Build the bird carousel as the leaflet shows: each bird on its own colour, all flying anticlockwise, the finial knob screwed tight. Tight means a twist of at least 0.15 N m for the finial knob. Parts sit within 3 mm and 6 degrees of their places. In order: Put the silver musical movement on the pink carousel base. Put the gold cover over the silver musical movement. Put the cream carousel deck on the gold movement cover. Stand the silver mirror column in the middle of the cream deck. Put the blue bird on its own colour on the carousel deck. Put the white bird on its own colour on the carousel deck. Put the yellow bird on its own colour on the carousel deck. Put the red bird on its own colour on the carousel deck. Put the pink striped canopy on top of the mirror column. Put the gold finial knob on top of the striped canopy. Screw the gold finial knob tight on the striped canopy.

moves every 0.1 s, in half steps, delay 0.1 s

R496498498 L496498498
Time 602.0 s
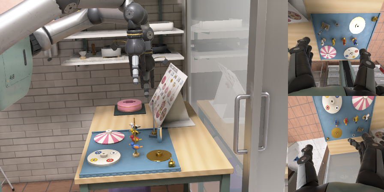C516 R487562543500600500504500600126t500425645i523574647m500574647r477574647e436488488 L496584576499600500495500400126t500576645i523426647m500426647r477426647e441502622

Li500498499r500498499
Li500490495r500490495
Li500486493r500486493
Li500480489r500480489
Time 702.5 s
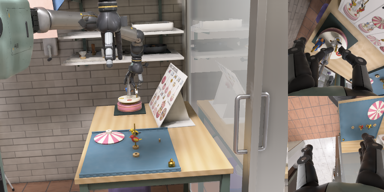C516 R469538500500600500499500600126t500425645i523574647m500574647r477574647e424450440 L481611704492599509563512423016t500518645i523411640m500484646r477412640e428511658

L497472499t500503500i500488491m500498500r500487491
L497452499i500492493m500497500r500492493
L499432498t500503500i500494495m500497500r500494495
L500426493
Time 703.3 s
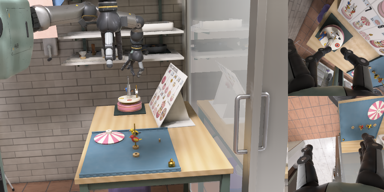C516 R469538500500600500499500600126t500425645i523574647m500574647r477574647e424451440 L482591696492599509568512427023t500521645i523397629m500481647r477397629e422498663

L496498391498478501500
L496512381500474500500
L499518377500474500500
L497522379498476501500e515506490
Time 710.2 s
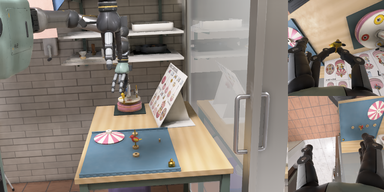C516 R469538500500600500499500600126t500425645i523574647m500574647r477574647e424451440 L463605673496599488530513594001t500511644i523422645m500492646r477422645e397507677

L477488612503456501500
L476490603503460501500
L479494587502466499500
L485496566502474499500
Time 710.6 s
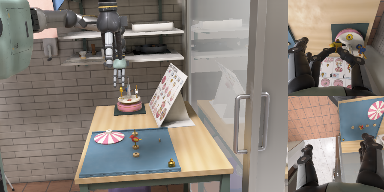C516 R469538500500600500499500600126t500425645i523574647m500574647r477574647e424451440 L458603698500599487499513599001t500511644i523422645m500492646r477422645e394508678

L490500546500482500500
L493506524501490502500
L496512508
L497510499502500499500
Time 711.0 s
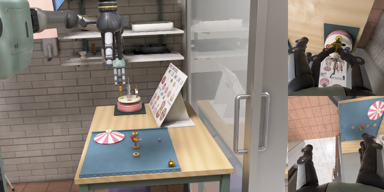C516 R469538500500600500499500600126t500425645i523574647m500574647r477574647e424451440 L458605703500599488492512599001t500511644i523422645m500492646r477422645e396509677

L498504497
hold
hold
hold
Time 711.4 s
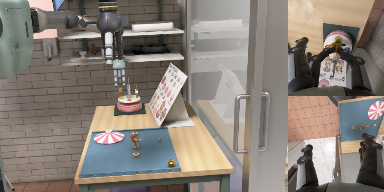C516 R469538500500600500499500600126t500425645i523574647m500574647r477574647e424451440 L458606703501599488492512599001t500511644i523422645m500492646r477422645e396509677

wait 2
L498496494
hold
L498496497
hold
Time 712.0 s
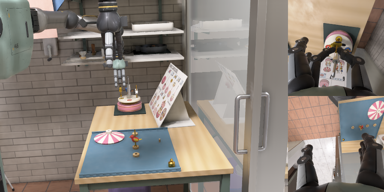C516 R469538500500600500499500600126t500425645i523574647m500574647r477574647e424451440 L458606702501599488492512599001t500511644i523422645m500492646r477422645e396509677

hold
L499498498
L502500499503500501500
L502502499504500499500
L499504498
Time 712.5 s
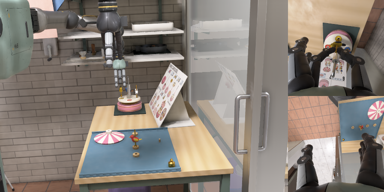C516 R469538500500600500499500600126t500425645i523574647m500574647r477574647e424451440 L458607703501599490492510599001t500511644i523422645m500492646r477422645e396509677

L497504499
L498504497
L498502497
L498502497
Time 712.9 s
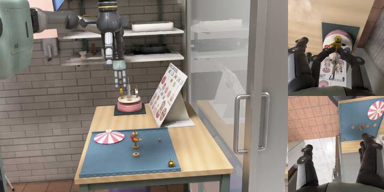C516 R469538500500600500499500600126t500425645i523574647m500574647r477574647e424451440 L458608703501599490492510599001t500511644i523422645m500492646r477422645e396509677

L498502497
L498504497
L498506497
L497506499
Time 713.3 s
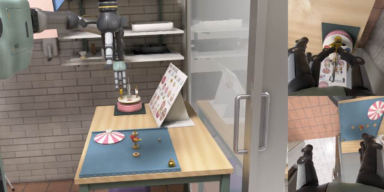C516 R469538500500600500499500600126t500425645i523574647m500574647r477574647e424451440 L458609702501599490492511599001t500511644i523422645m500492646r477422645e397510677

L497506499
L498504497
hold
hold
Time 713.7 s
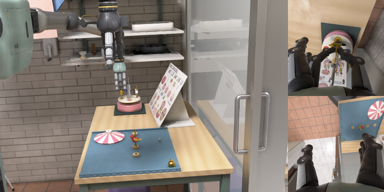C516 R469538500500600500499500600126t500425645i523574647m500574647r477574647e424451440 L458611702501599490492510599001t500511644i523422645m500492646r477422645e397511677

hold
Lt500497499m500504499
L496498498501500497500t500499500m500501500
L496498498502500499500t500501500m500499500
L497496499501500502500
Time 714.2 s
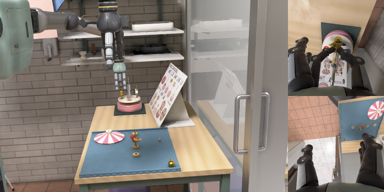C516 R469538500500600500499500600126t500425645i523574647m500574647r477574647e424451440 L458611703502599490492510599003t500511645i523422645m500491647r477422645e396510677

Lt500501499m500499499
Lt500502499
L498498497t500506500i500498499m500495500r500498499
Lt500508500i500488494m500492500r500487493
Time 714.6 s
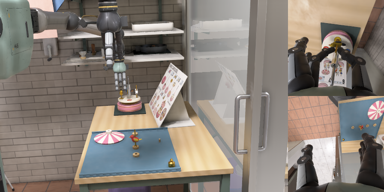C516 R469538500500600500499500600126t500425645i523574647m500574647r477574647e424451440 L458611703501599490492510599007t500514644i523422645m500489646r477422645e397510677

Lt500506501i500483491r500486492
Li500484490r500486492
L496488498t500502500i500488491m500497500r500487491
L493472497t500502500i500491493r500489492
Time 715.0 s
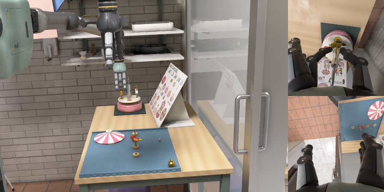C516 R469538500500600500499500600126t500425645i523574647m500574647r477574647e424451440 L458610703501600490493510599019t500519645i523405635m500482646r477405636e397510677

L492464491i500493495
L493462486500502500500r500496496
L497468468500510500500i500499499
L504476442498518501500
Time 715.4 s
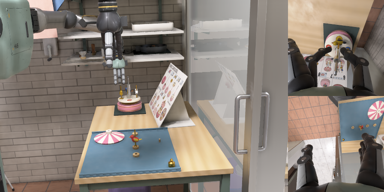C516 R469538500500600500499500600126t500425645i523574647m500574647r477574647e424451440 L457603699501600490496510599022t500521645i523399631m500481646r477400632e392508678

L509488414498526501500i500498498
L516496392500534500500r500498498
Re503502505 L518502381500538500500e518492495
L519508376498540501500r500498498
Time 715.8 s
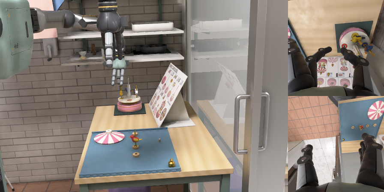C516 R469538500500600500499500600126t500425645i523574647m500574647r477574647e424451440 L461602678498599490520510598022t500521645i523399631m500481646r477402634e393507678

L522508376498540501500i500497497
L519510376500540500500r500498498
L520510377499540498500
L521512374497540499500r500496497
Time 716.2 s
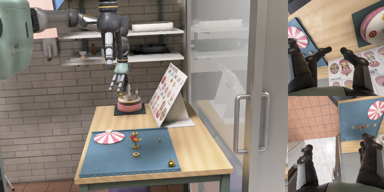C516 R469538500500600500499500600126t500425645i523574647m500574647r477574647e424451440 L465605651495599491548510587022t500521645i523399631m500481646r477405635e402507675

L521510374498540501500e576500463
L521510374500540500500e582498456
L522510376500540500500r500496496e582500446
L519510376498540501500r500496496e582506439
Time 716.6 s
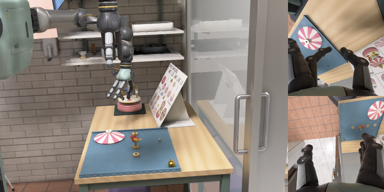C516 R469538500500600500499500600126t500425645i523574647m500574647r477574647e424451440 L470608624492599493572511569022t500521645i523399631m500481646r477401632e419507665

L519510376498540501500e581508430
L519510376500540500500r500497498e581506420
L521510374500540500500e577508411
L522510376500540500500r500496496e574510403
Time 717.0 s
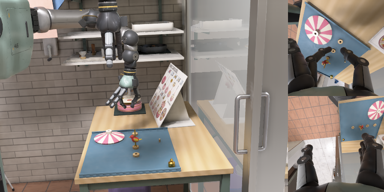C516 R469538500500600500499500600126t500425645i523574647m500574647r477574647e424451440 L475610597489599495589512544022t500521645i523399631m500481646r477400631e436509649

L520514377499540498500r500498498e567508399
L519514378499540498500
L517518387500536500500
L515524405500530500500
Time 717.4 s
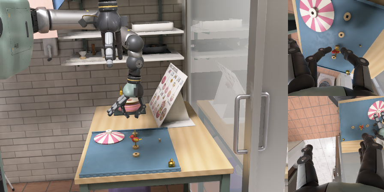C516 R469538499500600500499500600126t500425645i523574647m500574647r477574647e424450440 L479614571488599499598512516022t500521645i523399631m500481646r477398629e449511626

L510528433499522498500
L504534463499514498500
L501536484
L498536497
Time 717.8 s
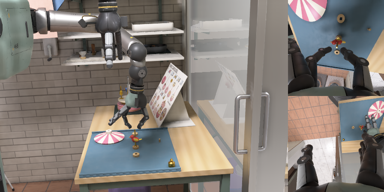C516 R469538499500600500499500600126t500425645i523574647m500574647r477574647e424450440 L481622560488599500599512504022t500521645i523399631m500481646r477398629e452515614

L498526501
L498512501500500500500
hold
hold
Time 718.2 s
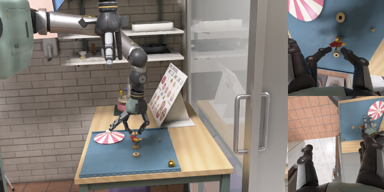C516 R469538499500600500499500600126t500425645i523574647m500574647r477574647e424450440 L481625560488599500599512504022t500521645i523399631m500481646r477398629e452518613

hold
hold
L497498502
L498498504
L498498504
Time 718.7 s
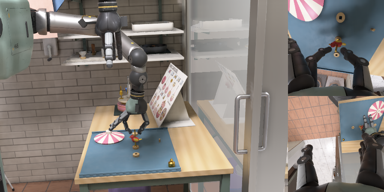C516 R469538499500600500499500600126t500425645i523574647m500574647r477574647e424451440 L481625561488599500599512504022t500521645i523399631m500481646r477398629e452518613

hold
hold
L498500501500502500500t500498500i500498498m500501500
Lt500495500m500504500
hold
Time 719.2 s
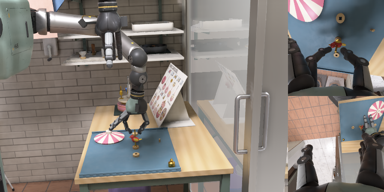C516 R469538499500600500499500600126t500425645i523574647m500574647r477574647e424451440 L481626561488599500599512503020t500519645i523400631m500482646r477398629e452518613

L496498501t500495500m500504500
Lt500495500m500504500
Lt500495500m500504500
L498498501t500495500m500504500
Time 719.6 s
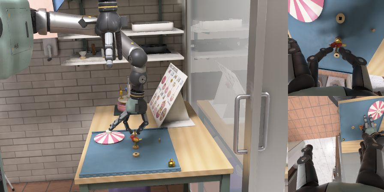C516 R469538499500600500499500600126t500425645i523574647m500574647r477574647e424451440 L481626561488599500599512503009t500514645i523400631m500487646r477398629e452518614

Lt500495500m500504500
Lt500495500m500504500
Lt500495500m500504500
Lt500498499m500503499
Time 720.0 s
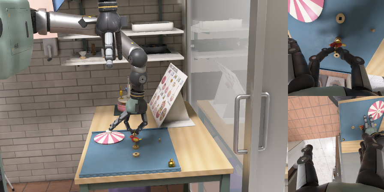C516 R469538499500600500499500600126t500425645i523574647m500574647r477574647e424451440 L481626561488599500599512503003t500510645i523400631m500489647r477398629e452518614

Lt500496497i500500499m500508496r500504503
Lt500495497i500504503m500511495r500506505
Lt500494497i500506505r500506505
Lt500493497i500506504m500510496r500506505
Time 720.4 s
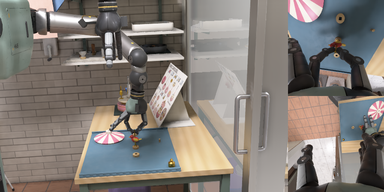C516 R469538499500600500499500600126t500425645i523574647m500574647r477574647e424451440 L481626561488599500599512503001t500510645i523405635m500491646r477402633e452518614

Li500504503r500506505
L497492499r500507505
L497480499i500505503r500507504
L498468501i500502501r500507504
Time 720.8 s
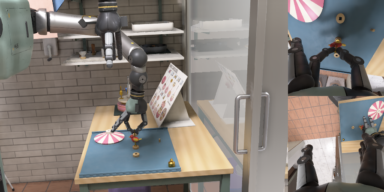C516 R469538499500600500499500600126t500425645i523574647m500574647r477574647e424451440 L481624561488599500599512503001t500509644i523410640m500491646r477410639e452517614

L496460505r500507504
L496458515500492500500i500503501r500507504
L495462532500478500500e492474534
L494468552500464500500i500505503r500504502e488470550
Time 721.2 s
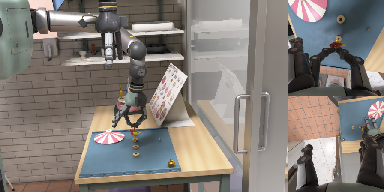C516 R469538499500600500499500600126t500425645i523574647m500574647r477574647e424451440 L481617563488599499599512508001t500509644i523414641m500491646r477417643e451512620

L492474571500452500500i500506503r500503501e479476565
L490480584498442501500e466490581
L489486594497436499500i500503501r500502501e458500591
L487490598500432500500i500503501
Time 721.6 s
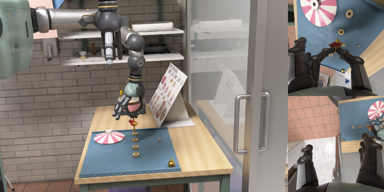C516 R469538499500600500499500600126t500425645i523574647m500574647r477574647e424450440 L480611579489599494589512544001t500509644i523420644m500491646r477421645e443508638

L488488600500430500500
L490488599500432500500
L489492597500432500500
L489490597500430500500
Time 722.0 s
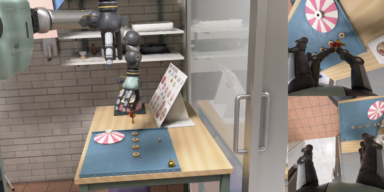C516 R469538500500600500499500600126t500425645i523574647m500574647r477574647e424451440 L478609601494599490555512583001t500509644i523422645m500491646r477422645e430509656

L489490597500430500500
L489488597500432500500e439494549
L489490597500432500500
L489488594500432500500
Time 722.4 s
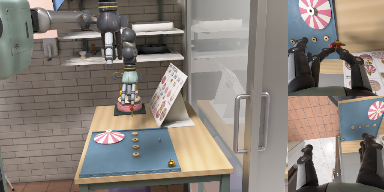C516 R469538500500600500499500600126t500425645i523574647m500574647r477574647e424451440 L476608623500599488505512599001t500509644i523422645m500491646r477422645e415509668

L488490596500432500500
L489490597500430500500
L489488597500430500500
L488488596500432500500
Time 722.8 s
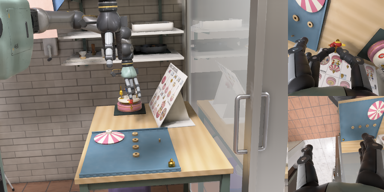C516 R469538500500600500499500600126t500425645i523574647m500574647r477574647e424451440 L475606644506599489454513588001t500509644i523422645m500491646r477422645e403509675

L489490594502432499500
L489490594502432499500
L489488594500432500500
L489488594500432500500e483494507
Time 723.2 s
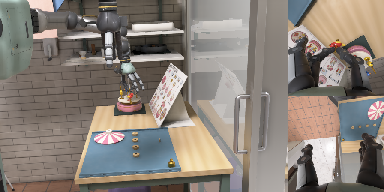C516 R469538500500600500499500600126t500425645i523574647m500574647r477574647e424451440 L473604666511599493416513553001t500509644i523422645m500491646r477422645e394510678

L490490589502434499500e492494506
L492492581502440499500
L492496566500452500500
L492498549500464500500
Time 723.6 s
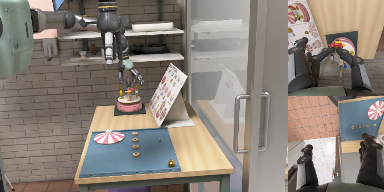C516 R469538500500600500499500600126t500425645i523574647m500574647r477574647e424451440 L472603685512599498401512509001t500509644i523422645m500491646r477422645e392509679

L494502533503474501500
L496506519503484501500
L499512506
L497512499
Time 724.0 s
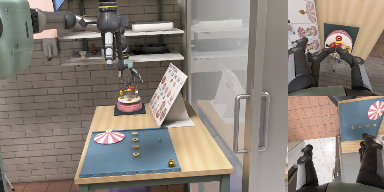C516 R469538500500600500499500600126t500425645i523574647m500574647r477574647e424451440 L471604692512599501401512492001t500509644i523422645m500491646r477422645e393510678

hold
hold
hold
hold
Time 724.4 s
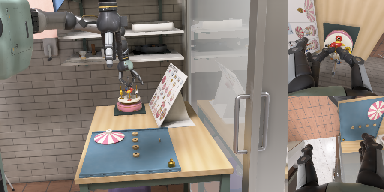C516 R469538500500600500499500600126t500425645i523574647m500574647r477574647e424451440 L471606692512599501401512492001t500509644i523422645m500491646r477422645e393510678

hold
L499496496
L498496494
hold
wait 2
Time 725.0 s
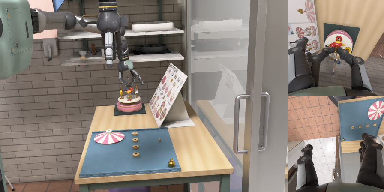C516 R469538500500600500499500600126t500425645i523574647m500574647r477574647e424451440 L471605691512599501401512492001t500509644i523422645m500491646r477422645e393510678

L497498499
L496502501499500503500
L496504501
L496504498
L498504497
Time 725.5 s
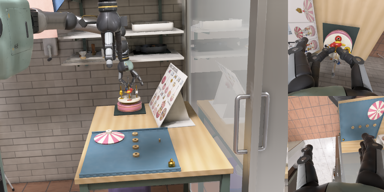C516 R469538500500600500499500600126t500425645i523574647m500574647r477574647e424451440 L471606692510599501401511492001t500509644i523422645m500491646r477422645e394510678

L498504497
L497502499
L497502499
L498504497
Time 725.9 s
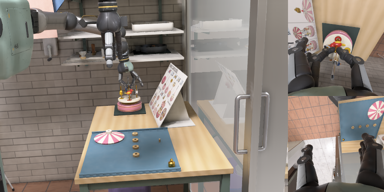C516 R469538500500600500499500600126t500425645i523574647m500574647r477574647e424451440 L471608692511599501401511492001t500509644i523422645m500491646r477422645e394511678

L498504497
L498506497500502500500
L496506498
L499504498
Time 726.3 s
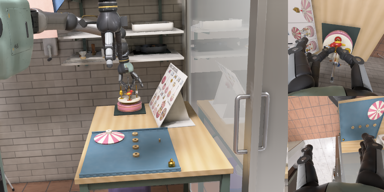C516 R469538500500600500499500600126t500425645i523574647m500574647r477574647e424451440 L470610692510599501401510493001t500509644i523422645m500491646r477422645e395511678

L499502498
hold
hold
L498498497
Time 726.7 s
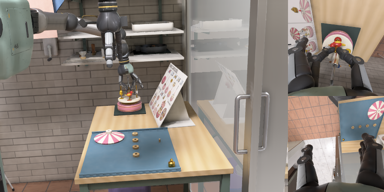C516 R469538500500600500499500600126t500425645i523574647m500574647r477574647e424451440 L471611692511599501401511493001t500509644i523422645m500491646r477422645e395511678

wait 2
Lt500497499m500505498
L498498497503500501500t500499500m500501500
Lt500501500m500499500
L497496499500500500500
